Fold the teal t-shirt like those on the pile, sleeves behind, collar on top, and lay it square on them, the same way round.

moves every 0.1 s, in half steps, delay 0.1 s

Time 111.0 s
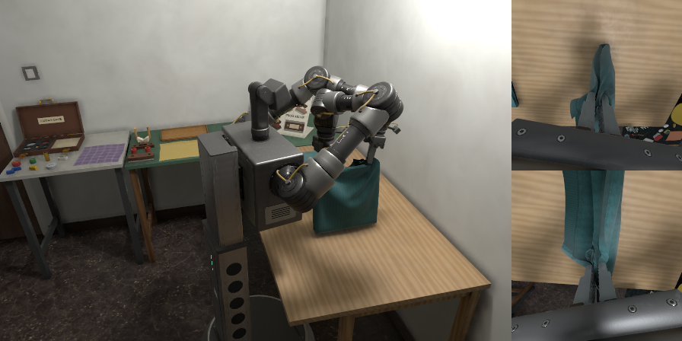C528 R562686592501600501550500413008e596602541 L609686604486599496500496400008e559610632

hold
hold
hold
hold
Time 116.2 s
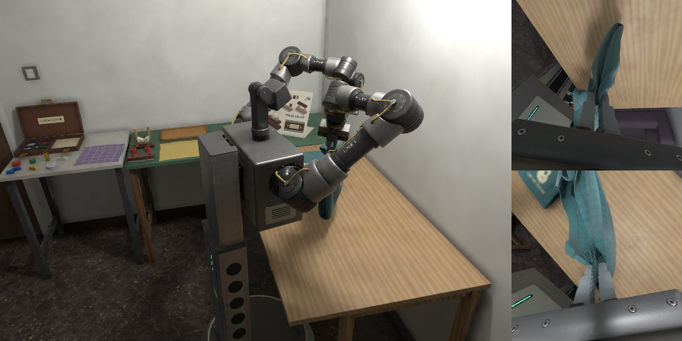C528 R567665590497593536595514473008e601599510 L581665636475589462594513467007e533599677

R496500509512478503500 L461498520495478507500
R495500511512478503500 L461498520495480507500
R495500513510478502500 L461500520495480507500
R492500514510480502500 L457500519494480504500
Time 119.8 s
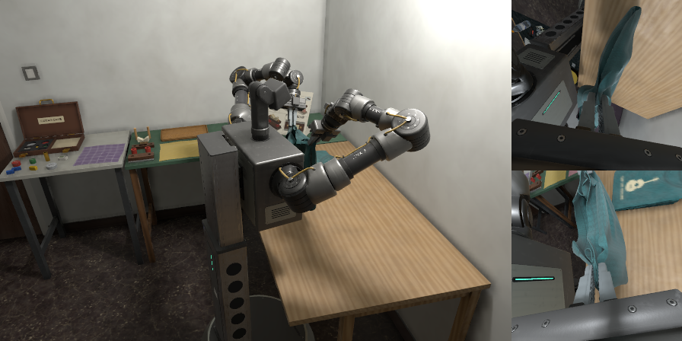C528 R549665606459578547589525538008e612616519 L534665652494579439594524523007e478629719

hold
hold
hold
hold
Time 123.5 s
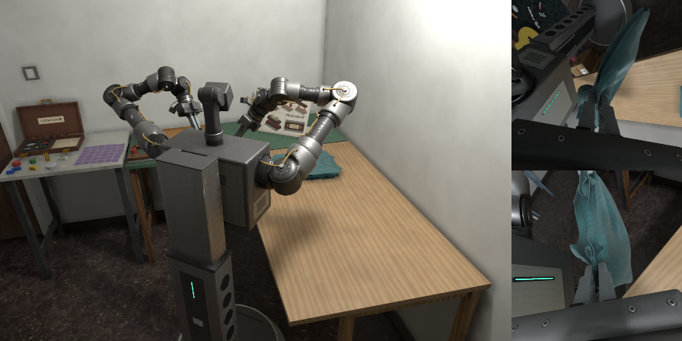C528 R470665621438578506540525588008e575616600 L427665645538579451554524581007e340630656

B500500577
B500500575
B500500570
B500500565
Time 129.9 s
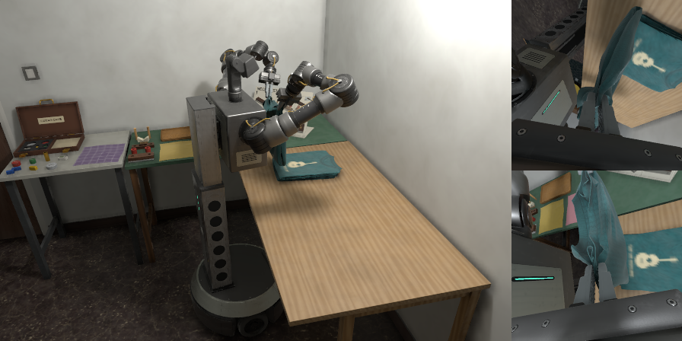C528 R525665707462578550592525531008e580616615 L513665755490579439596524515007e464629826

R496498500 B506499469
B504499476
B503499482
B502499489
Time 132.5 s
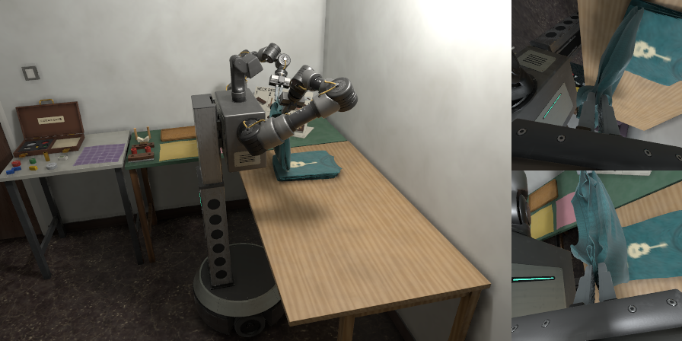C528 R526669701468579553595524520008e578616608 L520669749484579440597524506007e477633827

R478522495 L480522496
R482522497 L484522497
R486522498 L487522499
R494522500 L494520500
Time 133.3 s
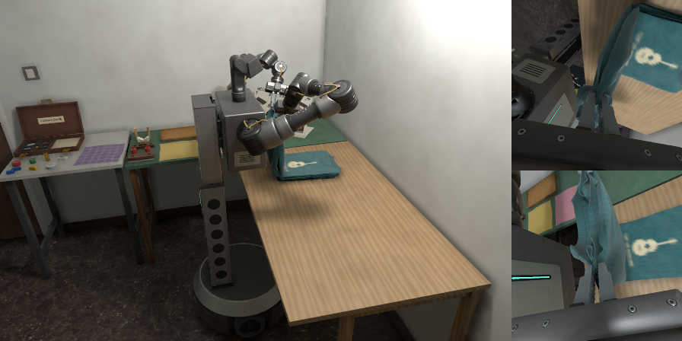C528 R522677700468579553595524520008e579620612 L516677749483579441597524505007e474638829

R513516501499502502500 L513516501501498503500
R525514502499504502500 L523514503501496503500
R533514503498506504500 L532514502500494504500
R535516504498506504500 L535514504500494504500
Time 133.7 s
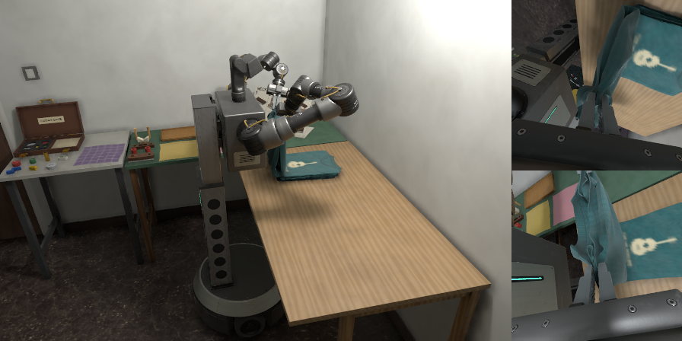C528 R524680701468579553595525519008e581623612 L518680749483579441596525506007e477638829

R535516504498506504500 L537516505502494505500
R537520505498508506500 L537520505502492505500e527490492
R540524504498508506500 L539524506502492505500
R542528504496510505500e508522490 L542528504502492505500
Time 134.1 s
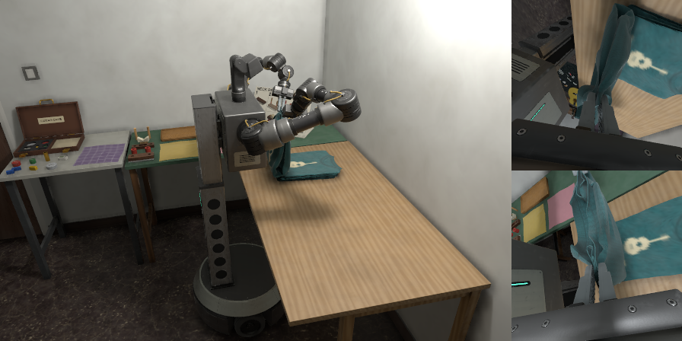C528 R532684702468579553595528515008e583628609 L525684750483578440595529511007e482637828

R542532504496510505500e508522492 L542532504504490506500
R542532504495510507500e508524492 L542532504502490505500
R540530504497508507500 L539530506502490505500
R537528505498508506500 L537528505502492505500
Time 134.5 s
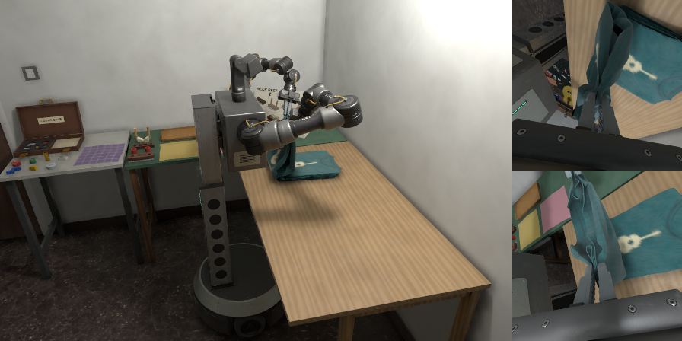C528 R541691703468579553594534507008e585635607 L535691751483578440592534518007e491637826

R535528504498508504500 L535528504502492505500
R532526502497508503500 L532526502502492505500
R525524502497506503500 L525522502
R520518504498504504500 L519518501501496503500
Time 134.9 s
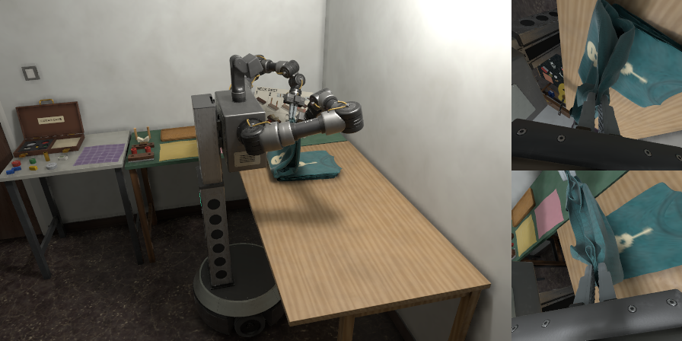C528 R548696704468579553593537501008e587640607 L542696752483579440590537523007e496638824

R514512502 L514514502
R507506499500502500500
hold
R498500499
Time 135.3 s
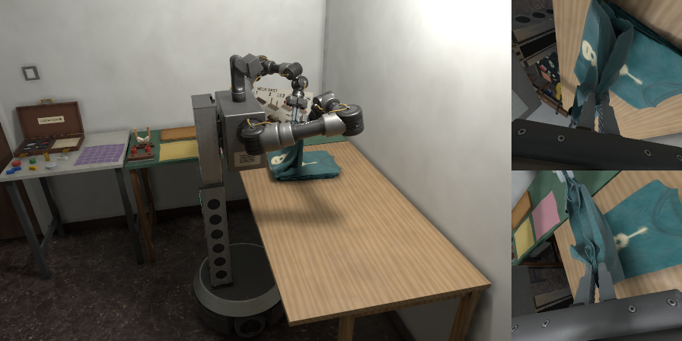C528 R551699704468579553593538500008e587641606 L544699752483579440589538525007e498639824

hold
hold
L500500500
hold
hold
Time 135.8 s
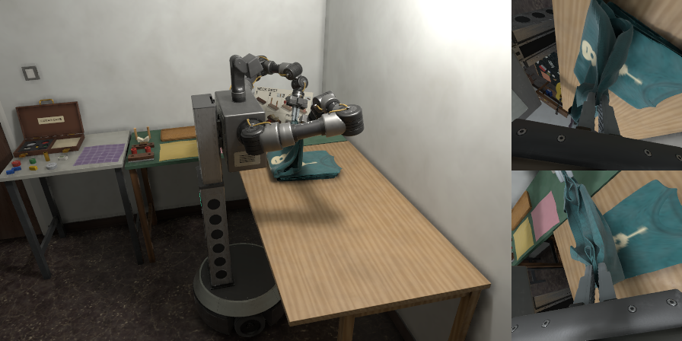C528 R551699704468579553593537499008e587641606 L544699752483579441589537525007e498639824

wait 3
R504504500499502502500 L504504500501498503500
R511508500498502504500 L510508502500496504500
R519514501497504507500 L518514503501496507500
R524518504494504508500 L523518503502496510500
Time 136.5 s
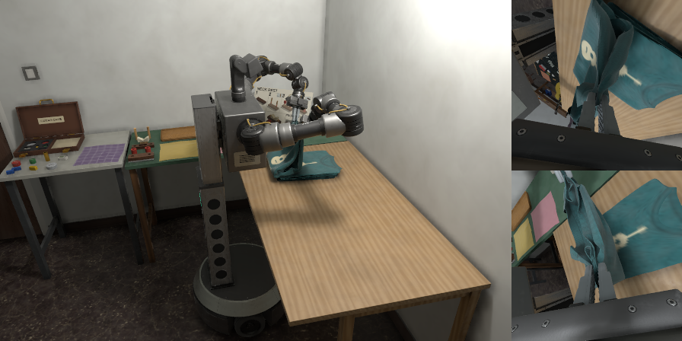C528 R552700704468579553592539499008e587642606 L545700753483579441589539526007e499639824

R529524504493506510500 L530524502506494511500
R533528503492506510500 L533528503506492511500
R535530504491508511500 L535530504507492514500
R537530505491508511500 L535532504507494514500
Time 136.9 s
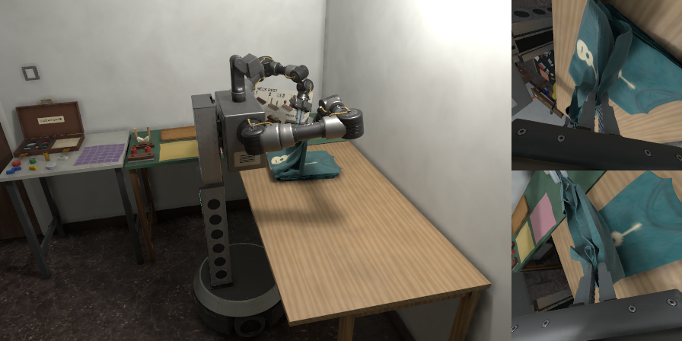C528 R558705705464579550589545492008e588647608 L552705753479579442584545531007e509640819

R537532505489508511500 L537532505507494514500
R535532504489508511500 L537532505507492514500e547498470
R535532504489508511500 L535532504507492514500
R537532505491508511500 L535532504508492512500
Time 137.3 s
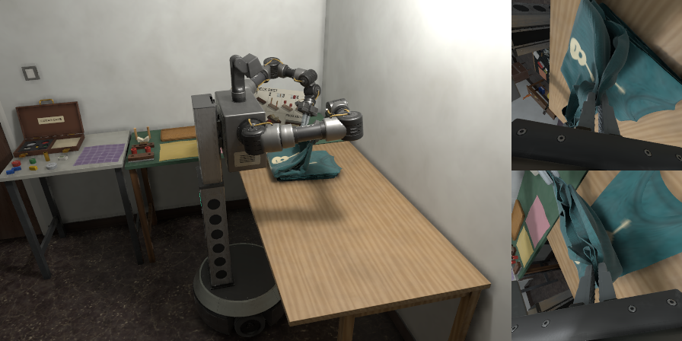C528 R566711706460579546584552484008e589650612 L559712755474579445577552537007e519640813

R537532505491508511500 L535532504508492512500
R537534505492508510500 L537532505506492511500
R535534504492508510500 L535536504505490513500
R533536503493510510500 L535536504503490512500
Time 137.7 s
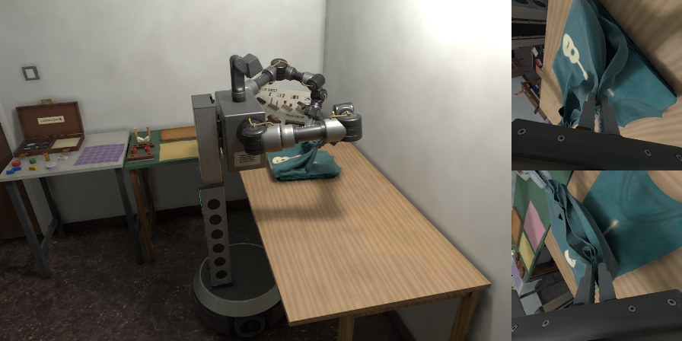C528 R572717707457579544580556477008e589653615 L566717755470579447571556543007e526642808

R533536503493510510500 L533536503504490510500
R533536503494510508500 L532534502505490509500
R529530504494510508500 L527532503505492509500
R523526503493508506500 L524526504503492508500
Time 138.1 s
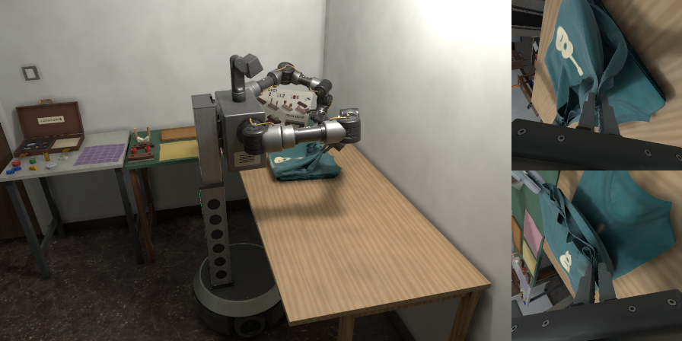C528 R580726708454578543573561469008e589658620 L573726756467578447562560550007e537647799

R518518503497506503500 L518520503502494505500
R514514502497504501500 L514514502503496503500
R506508500 L508508501502498501500
L503502499
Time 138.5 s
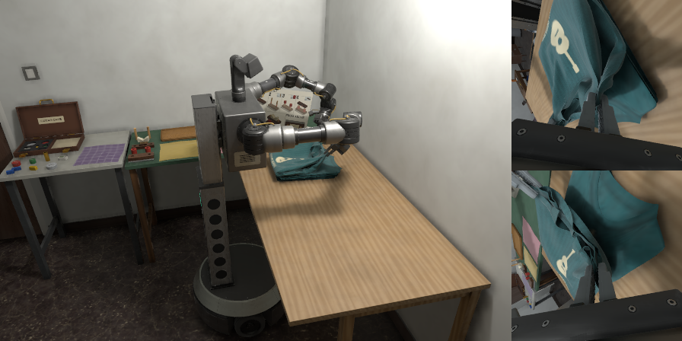C528 R583729709453578543570562464008e589659622 L577729757466577447558562553007e540649796

hold
hold
hold
hold
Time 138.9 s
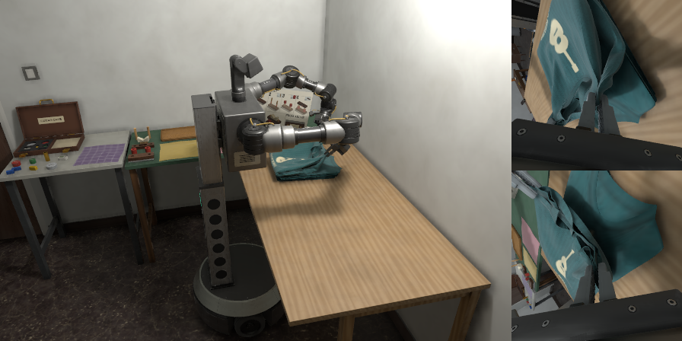C528 R584730709454578542570561464008e589659622 L577730757466578447558562553007e540649796

hold
R504504500499502502500 L504504502502498501500
R508508501498504504500 L508508501501496503500
R514514502498506506500 L514514502501494507500
R521520502497506507500 L519520501501494509500
R523526501497506507500 L523526503501494509500
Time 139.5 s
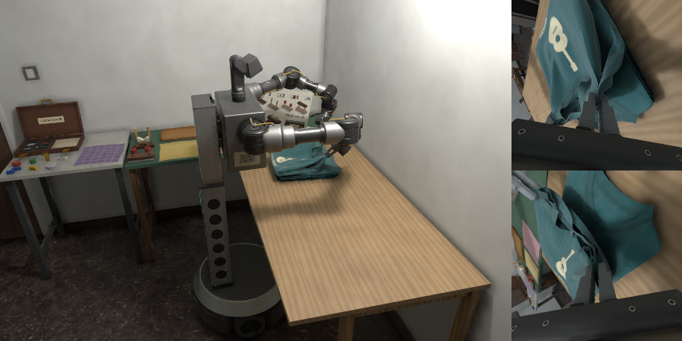C528 R586731709453577543567563461008e588661625 L579732757465577446554563555007e544651791

R523528503497506507500 L523528501501494509500
R523528503499506508500 L521528502501494509500
R519526501499506508500 L521526502500494506500
R517528501499506508500 L519528501499494508500
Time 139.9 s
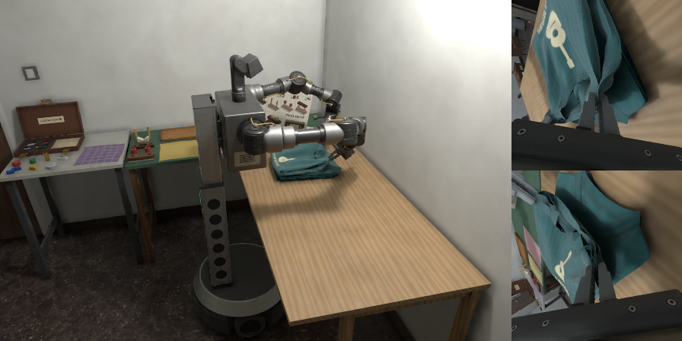C528 R590737709450575544562566458008e587665629 L584737758463575445548566557007e550656782

R516526503499506508500 L516528503499494508500
R514526502500506506500 L514526502500494506500
R513522501500506504500 L512522503500494504500
R508516501 L508518501
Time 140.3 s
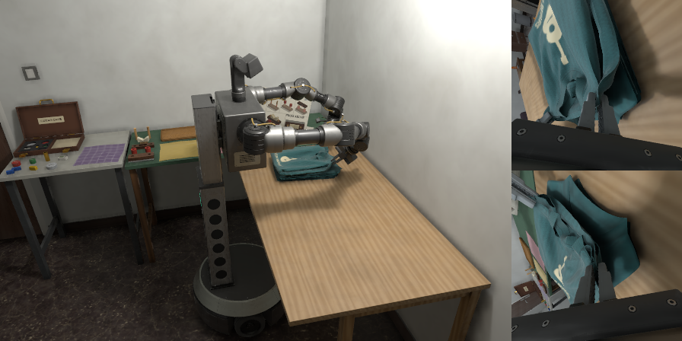C528 R593742710448572545557569455008e586668633 L587742758462572443543569558007e553662776

R506512502499502502500 L504512500
L503506499
hold
hold
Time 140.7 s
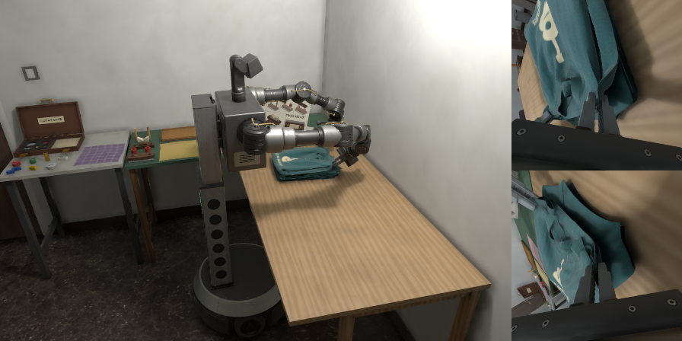C528 R594745710447572546555570454008e586670635 L588745758461572442541569559007e554665773

R501500498 L500500500
hold
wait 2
R501500498499500497500 L499500502501498498500
R502502496500502496500 L500500504502498496500
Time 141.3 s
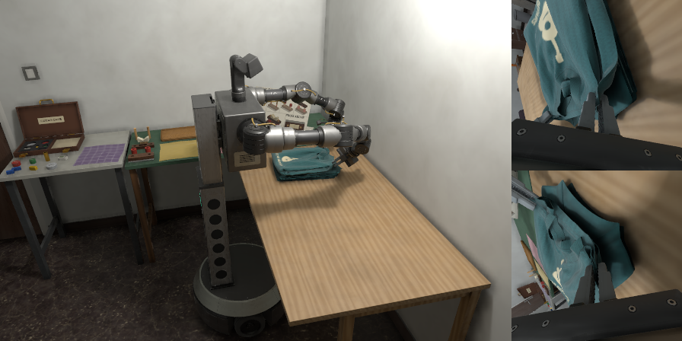C528 R595745710448572545555569454008e586670635 L588745758462572442541569559007e554665774

R501502492500502494500 L501500507500498494500
R502502490501502492500 L501502509500498494500
R502502490501502492500 L500504511501498492500
R502502490501504492500 L500504511501498492500
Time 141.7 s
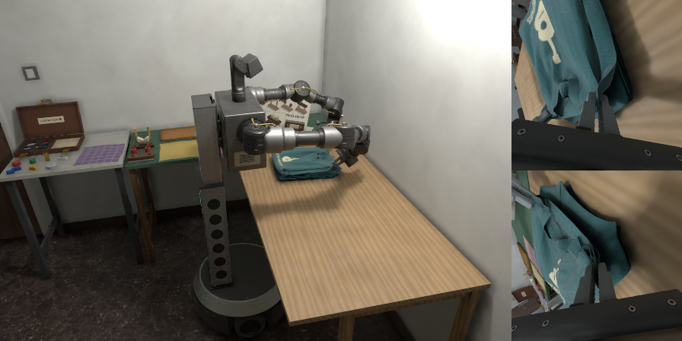C528 R595745708452574547558567453008e587670630 L588745760466574442544567560007e552664778

R502502490501504492500 L500502511501498492500
R505502489499502491500 L500502511501496492500
R505502489499502491500 L500502511503496493500
R505502489501502492500 L500502511503498493500
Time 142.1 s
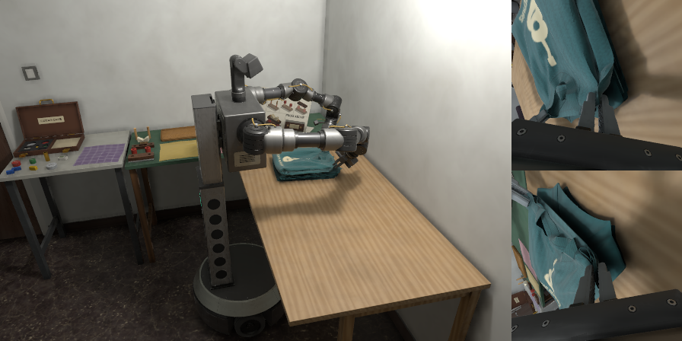C528 R595746706458577548561563452008e588670624 L588746762472577442546564562008e549664784

R502502490500502494500 L501502509503498493500
R502502490500502496500 L501502509
L500500506501500498500
L500500504501500498500
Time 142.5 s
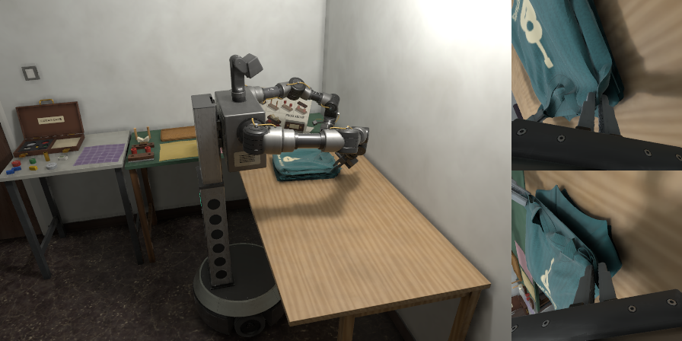C528 R596746705461578549563562452008e588670621 L588746763475578443548562563008e547664787

hold
hold
hold
hold
R498498499498500499508 L498498499500500500508
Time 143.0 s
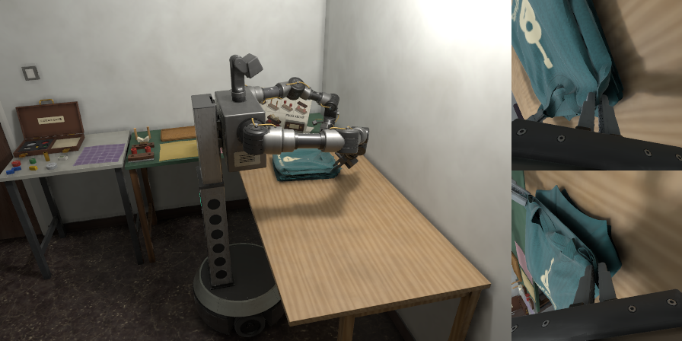C528 R596746705461578549563562452008e588670621 L588746763475578443548561563008e546664788

R497496501498500499516 L496496498500500500516
R495494502 L495494496
R494492504500500500511 L496492494502500501523
R493494506 L496494494
